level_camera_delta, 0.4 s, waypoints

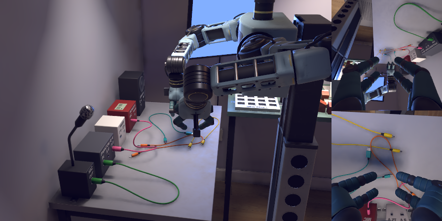R 41 593 1272, 3 100 0, -14 0 -99, 32, tips 19 -24 110, 19 24 110, -19 24 109, -19 -24 109. L 69 422 872, 1 74 67, -100 0 1, 31, tips 19 24 131, 19 -23 131, -19 -23 131, -19 24 131. Base. Camera 717, -1 41 91, 100 2 0

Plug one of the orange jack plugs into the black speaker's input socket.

R482572469490545469502t500499500i500501500m500501500r500499500 L499500500500500500499t500500500i500499500m500499500r500501500
